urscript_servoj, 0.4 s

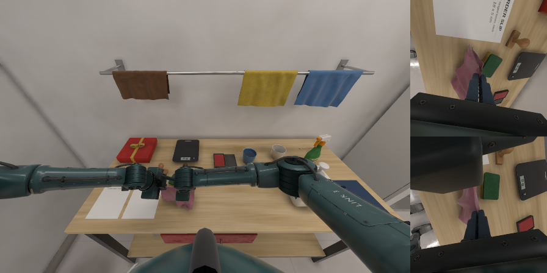R joints 65 4 -98 89 40 -71 4, 445 95 887, 41 17 -90, 91 -3 41, 2. L joints 76 51 -111 113 44 -51 -12, 452 182 885, 40 -15 -90, 91 -4 41, 4. Torso joints 487. Base. Head 0 38. Camera 115 0 1428, 79 0 -62, 0 -100 0
servoj([1.1405, 0.0778, -1.7033, 1.5473, 0.7027, -1.2390, 0.0656]) # right
rq_move(250) # right
servoj([1.3322, 0.8836, -1.9328, 1.9692, 0.7662, -0.8836, -0.2120]) # left
rq_move(246) # left
set_torso([0.487])
set_base([0.000, 0.000, 0.0000])
set_head([-0.0010, 0.6632])

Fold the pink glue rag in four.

servoj([1.1054, 0.0721, -1.7569, 1.5694, 0.6000, -1.2376, 0.1094]) # right
rq_move(247) # right
servoj([1.2409, 0.8923, -1.9361, 1.9974, 0.5654, -0.8825, -0.0590]) # left
rq_move(244) # left
